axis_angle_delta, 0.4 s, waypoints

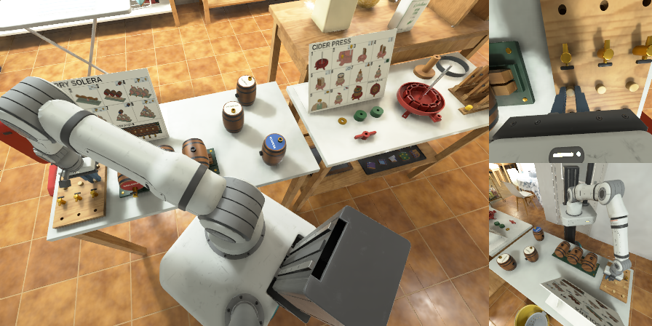R 672 142 32, 0 1 -100, 63 78 1, 16. Base. Head -55 61. Camera -39 96 833, 28 -40 -87, -82 -57 0

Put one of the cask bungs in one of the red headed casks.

position: 0.0 0.0 1.6; rotation: -0.56 -0.55 -0.62 0.7; gripper: 0.0
base: 0.0 0.0 0.0
